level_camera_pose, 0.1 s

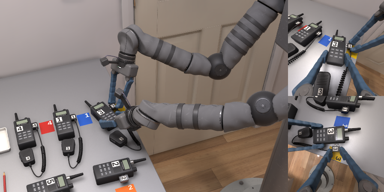R -103 990 1092, -24 89 -39, -70 12 70, 26. L -114 991 1002, -54 64 55, 75 5 66, 57. Camera 1019, 0 66 75, 100 0 0
R474747523476589461430512570026 L471748500446564555575505566057

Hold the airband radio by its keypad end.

R474747522475588460430512570015 L472748501447564556576505565045
